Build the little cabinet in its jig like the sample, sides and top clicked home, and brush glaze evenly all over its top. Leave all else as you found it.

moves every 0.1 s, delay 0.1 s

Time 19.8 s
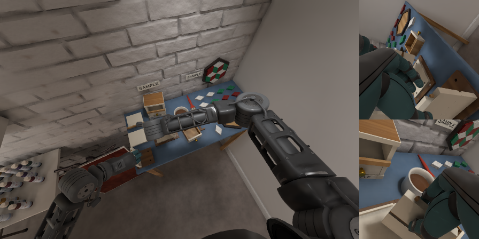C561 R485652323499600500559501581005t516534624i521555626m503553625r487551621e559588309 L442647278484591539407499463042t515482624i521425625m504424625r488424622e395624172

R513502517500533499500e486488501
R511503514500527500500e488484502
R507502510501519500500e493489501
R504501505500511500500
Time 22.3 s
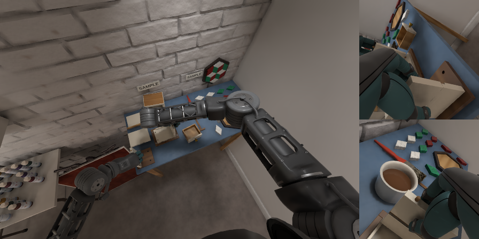C561 R488657330500600503587498550005t516534624i521555626m504553625r487552622e552585308 L441662281485591539408501462027t515474624i521432626m504432625r488432622e398627171

hold
hold
hold
hold
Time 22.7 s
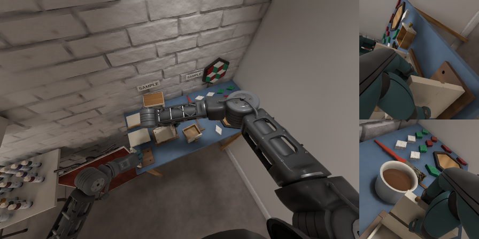C561 R488657330500600503587498550005t516534624i521555626m504553625r487552622e552585308 L441662281485591539408501462027t515474624i521432626m504432625r488432622e398627171

hold
hold
hold
hold
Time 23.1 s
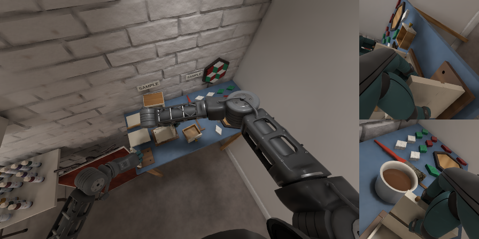C561 R488657330500600503587498550005t516534624i521555626m504553625r487552622e552585308 L441662281485591539408501462027t515474624i521432626m504432625r488432622e398627171

hold
hold
hold
hold
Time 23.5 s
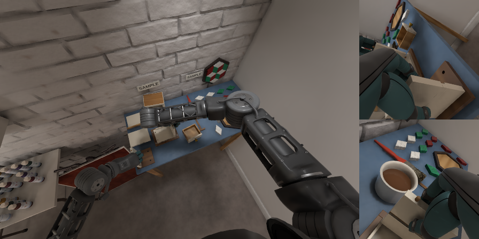C561 R488657330500600503587498550005t516534624i521555626m504553625r487552622e552585308 L441662281485591539408501462027t515474624i521432626m504432625r488432622e398627171

R500499500t500544475i497469482m501488494
R500496500
R500497500500501500500
R501499501499502500500
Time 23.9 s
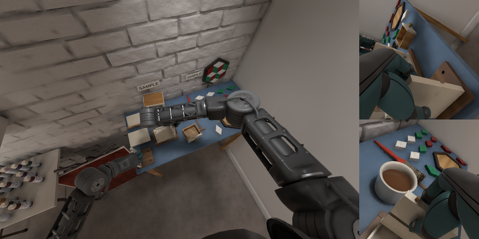C561 R488656330500600503587498550005t515534624i521555626m503554625r487552622e552585309 L441662281485591539408501462027t515474624i521432626m504432625r488432622e398627171

R500502500
R499503499
R500502499
R502502499
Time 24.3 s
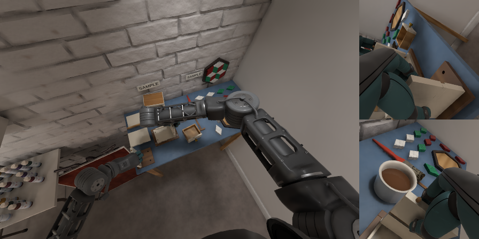C561 R488657330500600502587499548005t515534624i521555626m503554625r487553622e551586308 L441662281485591539408501462027t515474624i521432626m504432625r488432622e398627171

R502502500
R501502501
R500502502
R499502501
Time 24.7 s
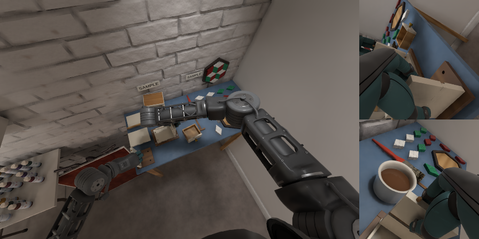C561 R488657330500600502587499548005t515534624i521554626m503554625r487553622e552586309 L441662281485591539408501462027t515474624i521432626m504432625r488432622e398627171

R498502500
R498503499
R499504499
R501505500
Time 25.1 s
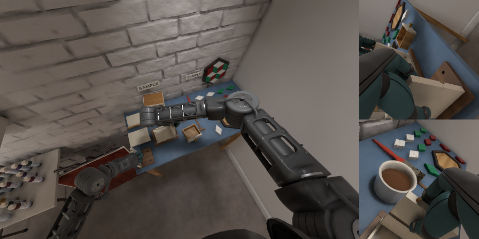C561 R488657330500600502587499548005t514534624i521554626m503554625r487553622e551586308 L441662281485591539408501462027t515474624i521432626m504432625r488432622e398627171

hold
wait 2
R500501500
R500497500
R499497500499502498500e494494500
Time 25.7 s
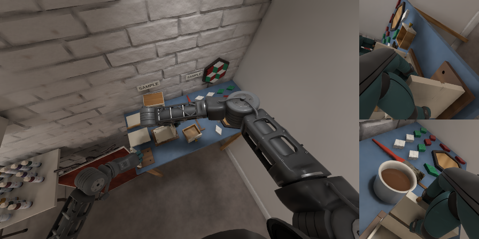C561 R488657330500600502587499548005t515534624i521554626m503554626r487553622e552586309 L441662281485591539408501462027t515474624i521432626m504432625r488432622e398627171

R499498501499504497500e488493499
R499500500499504498500e491494499
R500502498
R502502500t502543476m502487492r501493497
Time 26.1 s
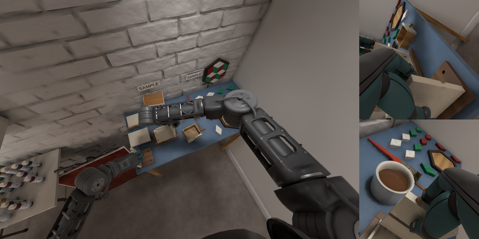C561 R488657330503600501589497545005t514534624i521554626m503554626r487553622e549584308 L441662281485591539408501462027t515474624i521432626m504432625r488432622e399627171

hold
R500500502
R499500503m497490495r502492497
R499500502
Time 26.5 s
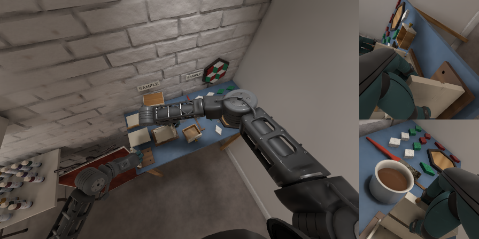C561 R488657330503600501590497544005t515533624i521554626m509554625r487553622e549584308 L441662281485591539408501462027t515474624i521432626m504432625r488432622e399627171

R498500500e496497500
R497501499m499488494
R498501499
R500501498
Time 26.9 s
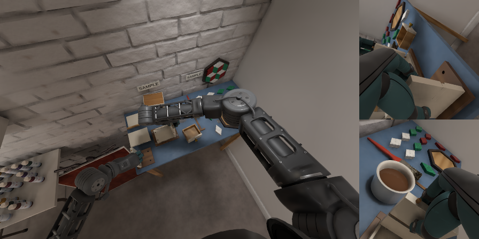C561 R487657330503600501590497544005t514534624i521554626m505554625r488553623e548583308 L441662281485591539408501462027t515474624i521432626m504432625r488432622e399627171

R501501497
hold
R501500499
R501501500
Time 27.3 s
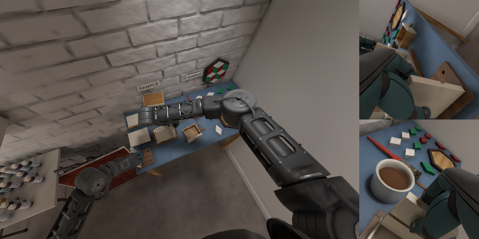C561 R488657330503600501590497544005t514534624i521554626m505554625r488553623e548583308 L441662281485591539408501462027t515474624i521432626m504432625r488432622e399627171

R501502501t504544475m500488493r501491496
R500502502
hold
hold
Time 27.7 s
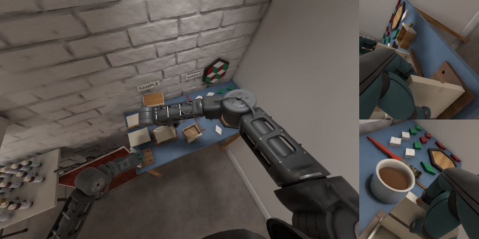C561 R488658330503600500590497544005t514534624i521554626m504554625r487553623e548584308 L441662281485591539408501462027t515474624i521432626m504432625r488432622e399627171

hold
R500501500t507545474i498472485m501487493
R500504500
R500506500
R500507500
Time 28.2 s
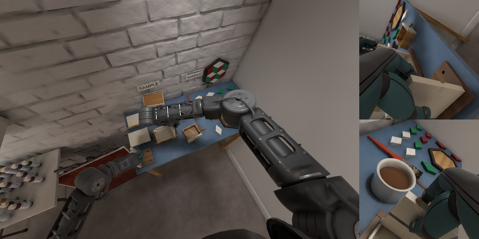C561 R488659330503600500590497544005t515534624i520554626m501553625r487552622e548584308 L441662281485591539408501462027t515474624i521432626m504432625r488432622e399627171

R500508500
R501510499
R501511498500500499500
R501512498
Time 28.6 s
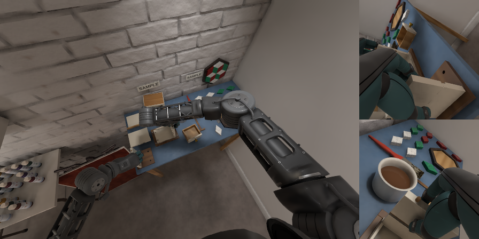C561 R488660330503600501589497545005t515534624i520554626m501553624r487552622e548585308 L441662281485591539408501462027t515474624i521432626m504432625r488432622e399627170

R501513498500500500500
hold
R502513497499500500500
hold
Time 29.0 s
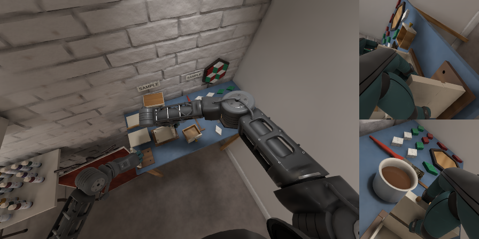C561 R488660330503600501589496545005t515534624i520554626m501553624r487552622e548585308 L441662281485591539408501462027t515474624i521432626m504432625r488432622e399627170

R501512496
hold
hold
hold
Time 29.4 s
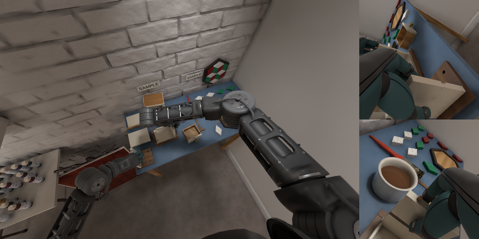C561 R488660330503600501589497546005t515534624i520554626m501553624r487552622e548585308 L441662281485591539408501462027t515474624i521432626m504432625r488432622e399627170

R500507499t503525490i499485493m503494497r501496498 Lt500495500i500505500m500505500r500505500
R500502500500500500500t499500500i500499500m500499500r500499500
R500501500t500498500i500502500m499502500r500502500 Lt500495500i500506500m500505500r500505500
R500500500t500496500i501504500m499504500r500504500 Lt500496500i500506500m500506500r500505500
R500494500t500492499i500514500m499511500r500511500 Lt500496500i500506500m500505500r500505500
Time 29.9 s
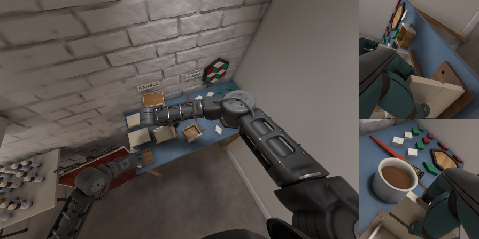C561 R488660330503600501589497546010t515531625i520556626m501555625r487553622e548585308 L441662281485591539408501462016t515469624i521437626m504437626r488437622e399627171

R500484499t500480499i501527498m500523500r498527500 Lt500496500i500506500m500506500r500505500
R500469499t500472500i501530499m499529500r498531500e501472505 Lt500496500i500506500m500506500r500506500
R500458499500499500500t500467500i501533499m501531501r499531500e500454506 Lt500501500i500501500m500506500r500505500
R503457498500495500500t500475499i500523500m503528501r502523500e505450505 Lt501490497i500506497m500502498r500506500
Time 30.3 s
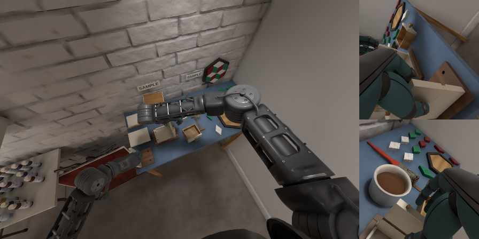C561 R488648330503600501588497546070t515503625i521590626m500585625r485586623e549573310 L441662281485591539408501462009t515468625i521443626m504444626r488444622e398627171

R509465496499490500500m503520500r502516499e512454503 Lt503472488i499515493m500506496e502502499
R517480494499481500500i500506499m503511499r502512499e523460502 Lt506457477i498523489m501509494r501507497
R525494493498474500500e536475503 Lt507455474i498525488m501511494r501509496
R528500493498469501500e546485503 Lt506456474i498526487m501512494
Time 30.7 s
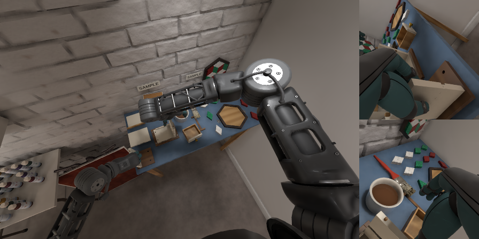C561 R494638328503600501577497564096t515489623i521604625m504605625r488603622e554559311 L441662281485591539407501462006t515465624i522444625m504444625r487445622e399627170

R529503493498467501500e552494501
R529505492499467501500e552496497 L500498500
R529505492499467501500 L500493500r502510496
R529505492498467500500 L502486504
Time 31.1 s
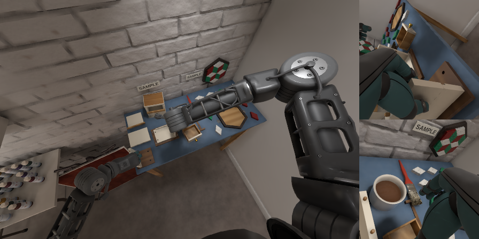C561 R506639324501600499537500593096t515489623i521604625m504605625r488605622e576555311 L441661280485591539407501462005t515465624i520444625m505444625r487446622e399627171

R527508493498468500500 L506481509
R521517495498469501500e551515484 L513482519500501500500
R514528497498469500500e544528485 L519487528500502500500i499528485
R506539500499471500500e527531490 L523492537500502500500
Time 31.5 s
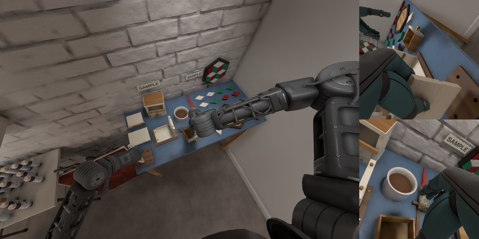C561 R516645321501600496489504599096t515489623i521604625m504605625r488605622e600556305 L445654286485591539407501463005t517464624i520443626m505445625r488449621e399628177

R500543502499475500500e515531494 L525497542500503500500e520511549
R498536502499481500500e507523497 L525500544500504500500t503458475m500510495e521510549
R499524502500488500500 L526501543500503500500
R499511502500495500500 L524501538501503501500
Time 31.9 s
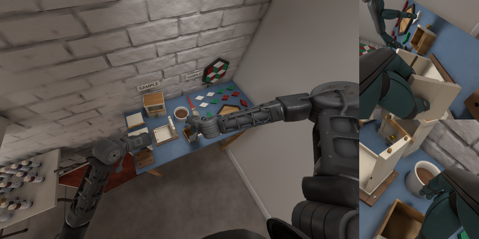C561 R517661322503600495456505590096t515489623i521604625m504605625r488605622e608569302 L456653305487591539405500468005t517464624i521443626m504445625r488449622e407633198

L521503531
L514504520
L509504511t502458476i498529485
hold
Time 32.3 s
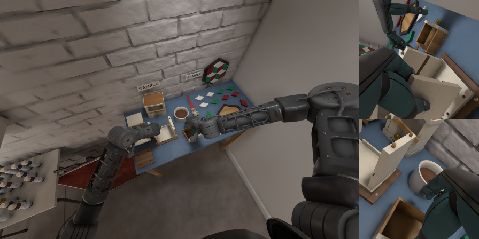C561 R516662322503600495454505589096t515489623i521604625m504605625r488605622e607570302 L465655317487591540405500470005t517464624i521443626m504446625r488449622e415633213

R500500500
L500500499500501500500
L500500500t501458475
hold
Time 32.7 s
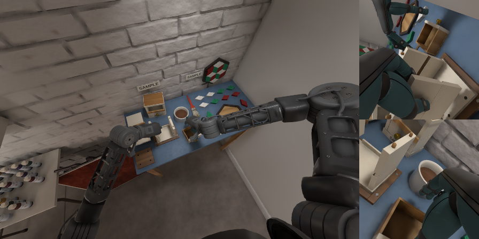C561 R516662322503600495454505589096t515489623i521604625m504605625r488605622e608570302 L465655317487591540404500471005t517464624i521443626m504446625r488449622e415633214

hold
hold
R500508500 L499502501498504501500
R499516499 L498504501495508502500
R498521499499500501500 L498503502495508502500
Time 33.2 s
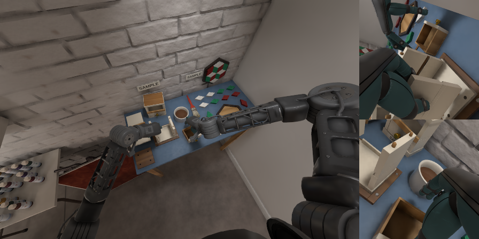C561 R516665322503600495454505589096t515489623i521604625m504605625r488605622e606572302 L465656317488591539403498475005t517464624i521443626m504445625r488449622e415632216

R499523499 L499502501497506502500t500458476
R501518499 L500503500498504501500
R500511499 L500504500
R499505500 L500503500500500500500
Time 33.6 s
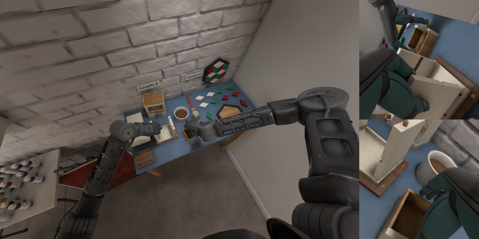C561 R516672321502600494454506589096t515489623i521604625m504605625r488605622e605575303 L464657317489593536402495483005t517464624i521443626m504445625r487449622e414631218

L500503500
L500504500
L500504500
hold
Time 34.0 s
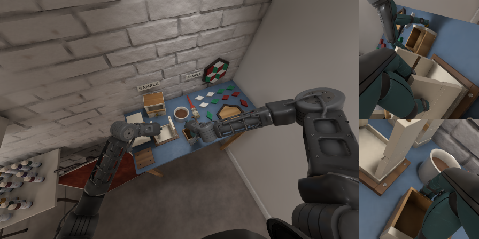C561 R516674321502600495454506589096t515489623i521604625m504605625r488605622e604576303 L464659317489593536402495483005t516464624i521443626m504445625r487449622e415631218

hold
Lt499458476m501509495r501508496
hold
Lt505457475i498528486m501511494r501507497
L500503500
L500505500i498528485r502505498
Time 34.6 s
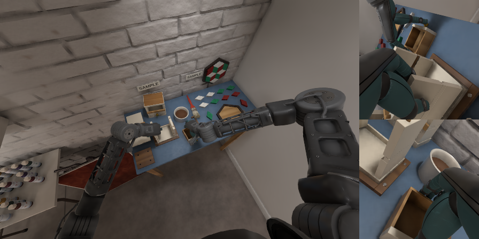C561 R516674321502600495454506589096t515489623i521604625m504605625r488605622e604576303 L464660317489593536402495483005t517464624i521443626m505445625r487449622e415631218

L500507500
L500507500
L500510499r501507497
L500512499
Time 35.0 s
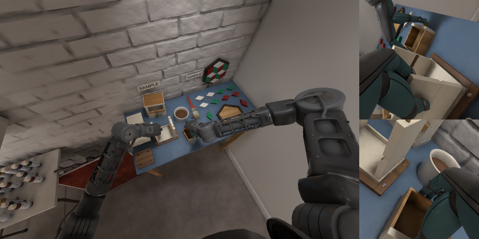C561 R516674321502600495454506589096t515489623i521604625m504605625r488605622e604576303 L464660318489592537402495483005t518464624i521443626m505445625r488449622e415631217

L499514498
R501500500 L499514498
L499514499
L499514498
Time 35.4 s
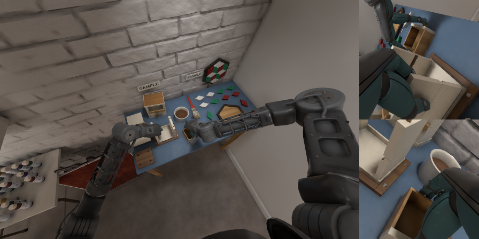C561 R516674322502600495454506589096t515489623i521604625m504605625r488605622e605576303 L465661318489592537402495483004t518464624i521443626m505446624r488450622e415632217

L499515498r501505497
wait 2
Rt500509501i500495500m500494500r500496500 L500508499499500500500t501476490i499515494m500506497r500503499
L500502500500500500500t500501500i500501500m500501500r500500501
Rt500508501i500497500m500494500 L500501500t500502500i500498500m500498500r500498500
